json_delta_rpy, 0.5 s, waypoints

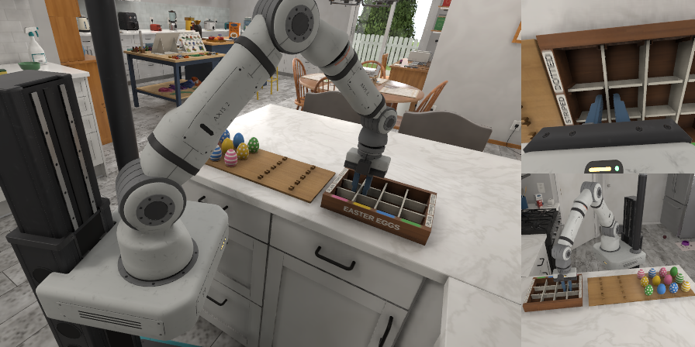R 524 336 28, 0 0 -100, 92 -39 0, 19. Base. Camera 322 -434 475, -11 87 -48, 99 15 6

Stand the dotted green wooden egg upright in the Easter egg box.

{"arm": {"position": {"x": -15.0, "y": 9.7, "z": 56.2}, "rotation": {"roll": 0.0, "pitch": 0.0, "yaw": -1.8}, "grip": 0.46}, "base": {"forward": 0.1, "left": 0.0, "turn_left": 0.0}}
